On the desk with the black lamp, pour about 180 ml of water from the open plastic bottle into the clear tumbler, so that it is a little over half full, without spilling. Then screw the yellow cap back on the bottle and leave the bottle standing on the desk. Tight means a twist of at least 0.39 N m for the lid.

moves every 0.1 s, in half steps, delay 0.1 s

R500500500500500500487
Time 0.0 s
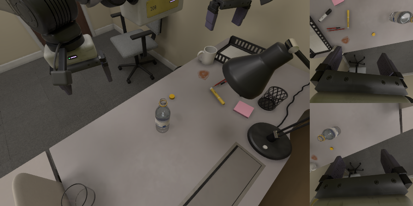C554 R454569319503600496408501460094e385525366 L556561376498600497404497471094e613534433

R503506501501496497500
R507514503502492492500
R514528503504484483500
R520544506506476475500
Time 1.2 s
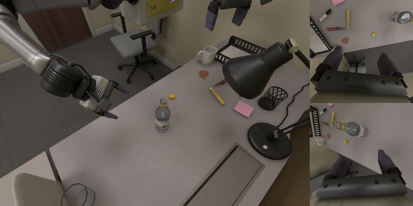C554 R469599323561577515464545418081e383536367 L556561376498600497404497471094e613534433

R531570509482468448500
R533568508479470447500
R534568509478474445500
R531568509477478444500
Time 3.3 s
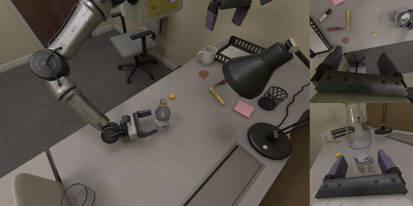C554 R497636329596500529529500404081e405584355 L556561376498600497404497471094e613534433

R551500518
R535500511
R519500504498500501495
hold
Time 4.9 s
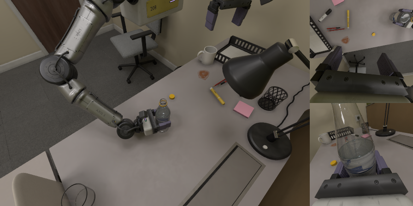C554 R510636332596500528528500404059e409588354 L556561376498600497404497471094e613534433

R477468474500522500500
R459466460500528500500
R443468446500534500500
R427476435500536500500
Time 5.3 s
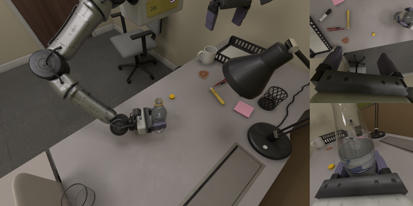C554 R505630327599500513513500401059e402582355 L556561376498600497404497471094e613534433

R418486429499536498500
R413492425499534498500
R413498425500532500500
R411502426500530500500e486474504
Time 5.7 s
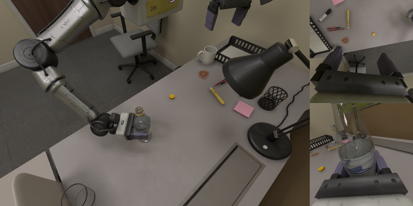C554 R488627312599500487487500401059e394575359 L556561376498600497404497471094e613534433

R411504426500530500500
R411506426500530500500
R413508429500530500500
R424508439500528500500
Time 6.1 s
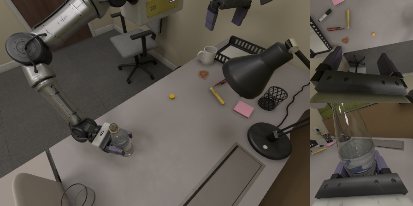C554 R469628297594500465465500406059e391570360 L556561376498600497404497471094e613534433

R438506449500522500500
R456504464500516500500
R472502475500512500500
R487500487
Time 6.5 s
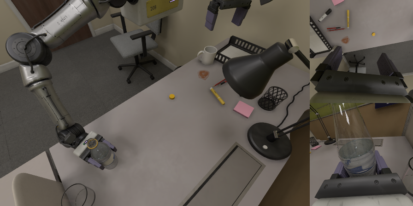C554 R455629286587500451451500413059e391571361 L556561376498600497404497471094e613534433

hold
hold
hold
hold
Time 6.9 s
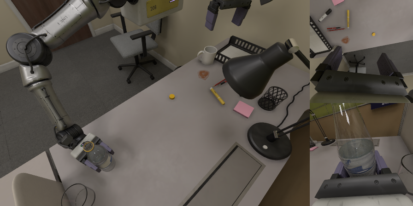C554 R454629284585500448448500415059e391571361 L556561376498600497404497471094e613534433

R499500498508500495500
R501500497519500488500
R501500497525500484500
R500500496532500480500
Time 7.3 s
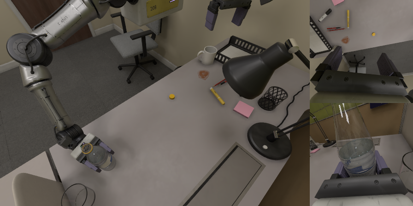C554 R454630284586500448448507415059e391571361 L556561376498600497404497471094e613534433

R498502497546500471500
R499502498558500464500
R502502499565500460500
R501502497565500460500
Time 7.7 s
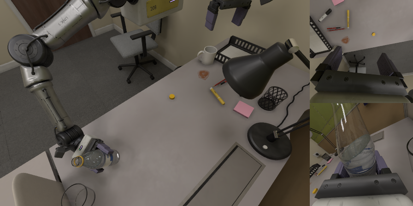C554 R453630284586500448454544423059e392572361 L556561376498600497404497471094e613534433

R501502497560500465500
R499504498554500469500
R499510498544500473500
R499516498537500477500
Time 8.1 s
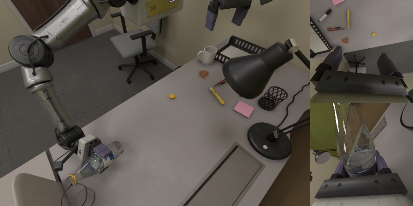C554 R454631284586500448471583452059e392573360 L556561376498600497404497471094e613534433

R503512501531500481500e507506496
R501504502527500483500e504496495
R501494502527500483500
R501488502528500485500
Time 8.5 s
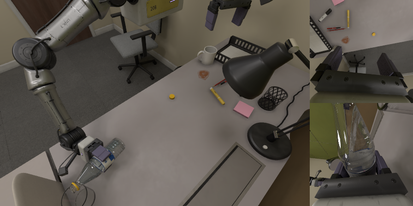C554 R454634284585499448485595474059e393574360 L556561376498600497404497471094e613534433

R501484502523500488500
R500484500517500489500
R502486499512500493500
R502488499507500496500
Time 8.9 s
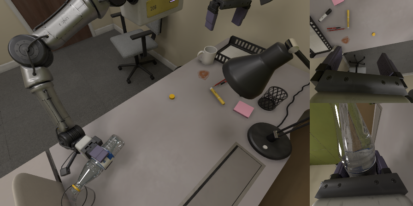C554 R454631284585500448494599491059e392571360 L556561376498600497404497471094e613534433

R499492498505500497500
R499494498
R499496498502500499500
R499496498502500499500
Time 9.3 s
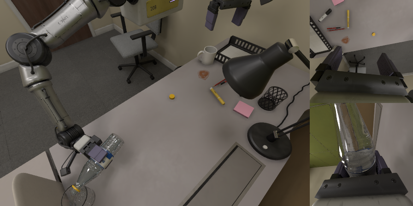C554 R454630284585500448497600495059e392570360 L556561376498600497404497471094e613534433

R500496500502500499500
R500496500502500499500
R500496500503500498500
R499496498
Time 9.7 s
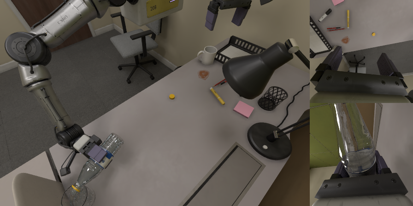C554 R454629284585500448498600497059e392570360 L556561376498600497404497471094e613534433

R499496498502500499500 L497506499500496500500
R499496498502500499500 L493514500500492500500e498488501
R500496500503500498500 L486526500500486500500e494482499
R502496499 L481536500500480500500e495496496
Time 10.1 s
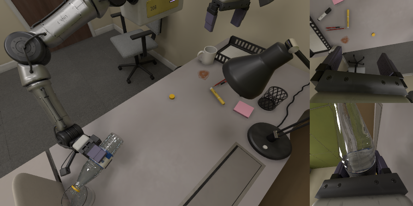C554 R454629284585500448499600498059e392569360 L555562376498600497405497468094e613533433

R502496499502500499500 L472548501501474502500e494518490
R499494498502500499500 L469558500501468502500e490528485
R497494499502500499500 L467566500503466501500e487528482
R499496498502500499500 L465568501503464501500e483530480
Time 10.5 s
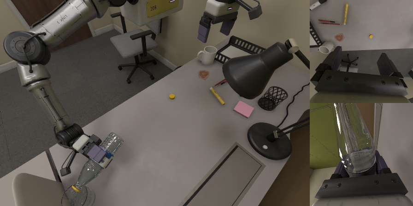C554 R454628284585500448500600500059e391569360 L550572376499600497413497451094e611535431

R500498500502500499500 L467570500500464500500
R500496500502500499500 L467570500500464500500
R499496498502500499500 L467572500501464502500
R499496498503500498500 L467572500501466502500
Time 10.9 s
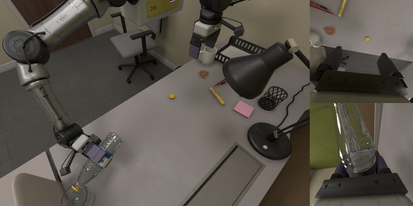C554 R454627284585500448501600501059e391568360 L543587376499600498429498430094e607542427

R499496498 L467574500500466500500
R500496500502500499500 L467576500502464499460
R500496500502500499500 L465578501502464499460
R499496498500500500500 L467578500500464500460
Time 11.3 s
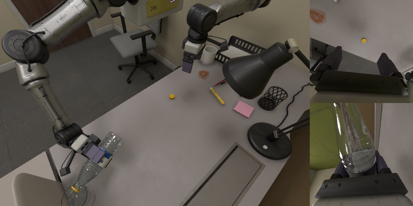C554 R454627284585500448502600503059e391568360 L536603376499600499450499413094e603551423

R499498498488500507500 L467578500500464500500
R500498500473500517500 L468578501501466502466
R500500500456500525500 L468580501500466500500
R500500500445500532500 L469580500500466500500
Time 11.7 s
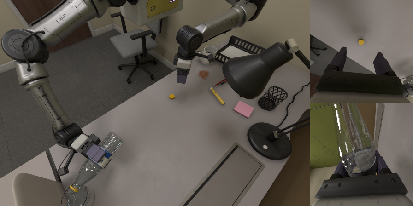C554 R454626284585500448496600494059e391567360 L528620376500600499474499403068e596562421

R500500500437500539500 L468578498500468500500
R500498500434500541500 L471574499500470500500
R500498500432500542500 L476564499500472500500
R500498500429500542500 L481554500500478500500
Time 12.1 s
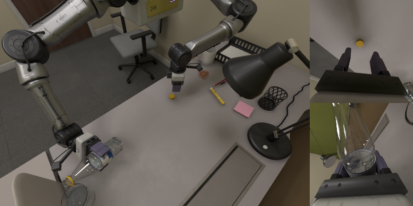C554 R454626284585500448471583452059e391568360 L522637376500600500498500400052e589574419

R500500500431500541500 L486538500500484500500
R500500500435500540500 L491524501500490500500
R500500500444500535500 L497512499
R501498497454500529500
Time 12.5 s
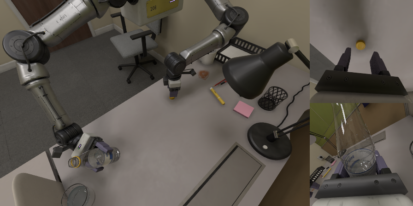C554 R454627284585500448452538421059e390569361 L519646376500600500511500401052e585580420

R500498500463500523500 L499498498
R500498500468500520500
R500498500481500512500
L500500500
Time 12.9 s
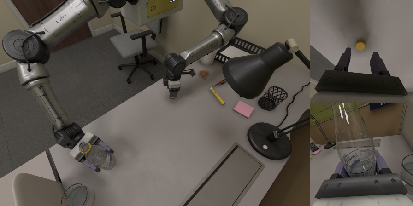C554 R454626284585500448448503415059e390569361 L519646376500600500512500401052e585580420

hold
hold
hold
hold
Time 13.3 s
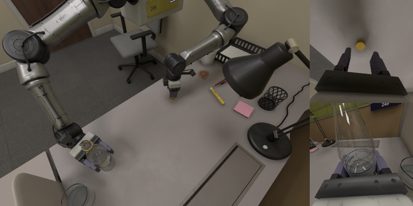C554 R454626284585500448448500415059e390569361 L519646376500600500511500401052e585580420

hold
hold
R499500498498500501504 L503514501500500500494
L505530504
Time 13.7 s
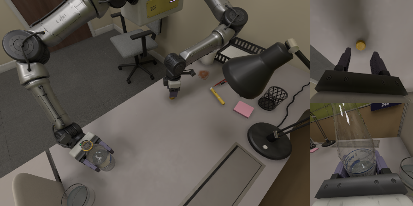C554 R454626284585500448448500415059e390569361 L519646376500600500511500401052e585580420

L505540504
L504544502
L501538502500500500493
R500498500 L500526500
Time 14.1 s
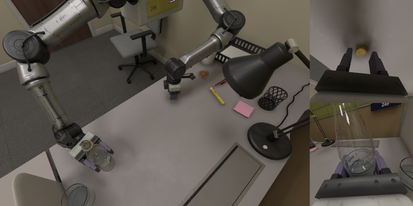C554 R454627284585500448448500415058e390569361 L519654377500600500511500401046e584585421

L500512500
L500504500
hold
L502500499500500500493
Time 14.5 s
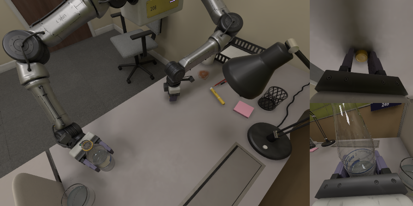C554 R454626284585500448448500415059e390569361 L519657377500600500511500401039e583587422

hold
L499500498500500500493
hold
R501500502 L500498500
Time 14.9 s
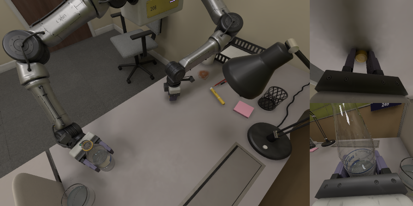C554 R454626284585500448448500415059e390569361 L520658377500600500511500401031e583587422

R508498509500496500500 L500492500
R519498519500492500500 L500482500500498500493e504484495
R534498535499488498500 L500466500500498500504
R549498552499484498500 L501452497
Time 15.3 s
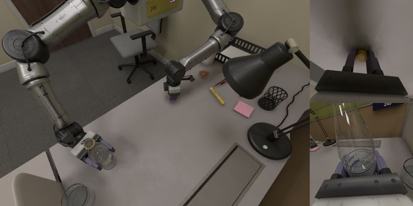C554 R456626286587500450450500413059e390568361 L519656377500600500512500401031e584585421

R564496569502480499500e500488496 L502438499500498500500
R573494579500476500500 L500428500
R579494585500474500500 L501420497500496500500
R580498587500474500500 L500416496
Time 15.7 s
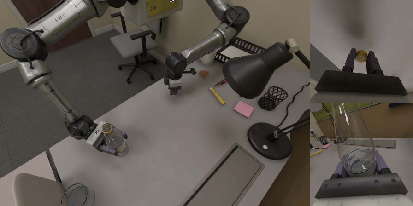C554 R468626300593500463463500407059e390567361 L520643377500600500513500401031e587578420

R579498590500474500500 L500416496
R579498590500474500500 L500418496500496500500
R578498588500474500500 L500418496
R578500588500474500500 L501416494502496499500
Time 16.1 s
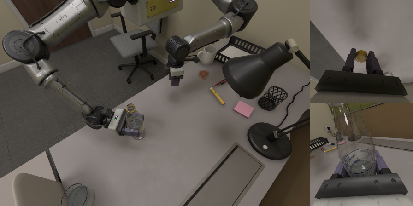C554 R485625319598500480480500402059e391569361 L520625376500600500516500401031e589569418

R578502588500474500500 L502416492502496499500
R578504588500474500500e527538490 L501418490500496500500
R578508588500472500500e534538486 L499418487500496500500
R578510588500470500500 L499420484500496500500
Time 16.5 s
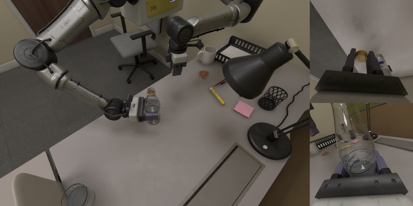C554 R502626337600500499499500400059e394577360 L520608375500600500518500402031e590560416

R576516587500468500500 L501426476500494500500
R572522585500466500500 L503442470500492500500
R559526572500466500500 L501476464500492500500
R543528554500470500500 L502512461500494500500
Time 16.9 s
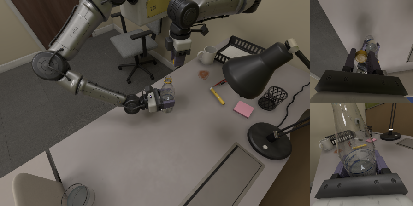C554 R518629356598499522522500402059e404587357 L520592370500600500523500403031e588551415

R527526535498476501500 L500534469500496500500
R514520522498484501500 L500540481
R507514512500490500500 L499536491498498501500
R504512507500492500500 L499526498
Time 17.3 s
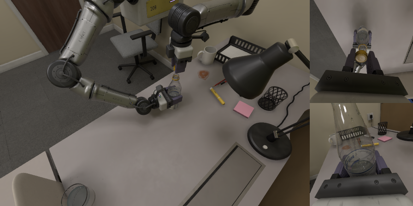C554 R525635365592500539539499408059e413592354 L520597364500600501526501403031e585553413

L500518500
L502512499
R500502500500500500500 L500508500
hold
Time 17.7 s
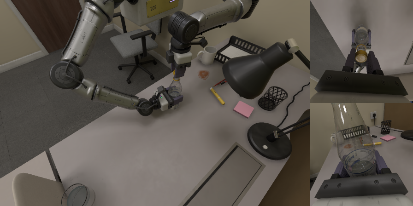C554 R525636366591500542542500409059e415592353 L520601363500600500526500404031e585556413

hold
hold
hold
hold
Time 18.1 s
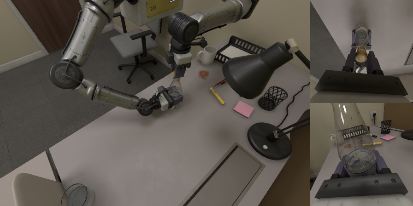C554 R526636366590500543543500410059e415592353 L520602363500600500527500404031e585556413

hold
L502504499500500500490
L503510501
L503512501
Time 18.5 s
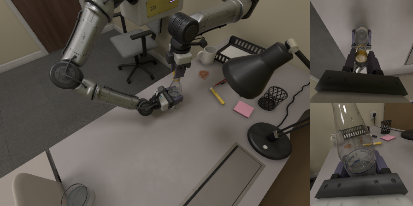C554 R526636366590500543543500410059e415592353 L520602363500600500526500404031e585556413

L500512500
L500510500
L500508500
hold
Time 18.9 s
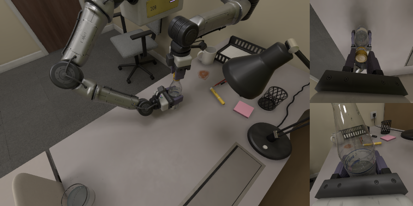C554 R526636366590500543543500410059e415592353 L520605363500600500526500404031e585557414

hold
hold
L500504500
L500508500500504500500
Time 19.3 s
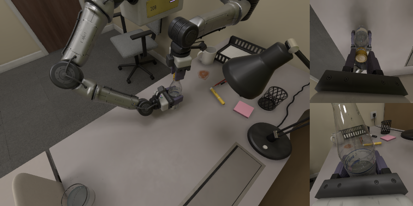C554 R526636366590500543543500410059e415592353 L520605363500600500526500404031e585558414

L500506500500524500500
L500502500500550500500
L500502500500580500500
L500504500500600500500
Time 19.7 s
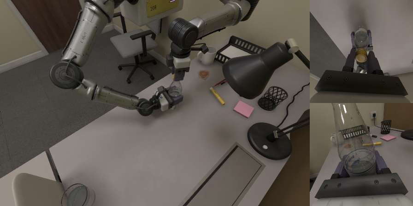C554 R526636366590500543543500410058e415592353 L521606363500600500509500400031e585558414

L498504501500608500500
L498504501500610500500
L498504501500610500500
L498504501500610500500
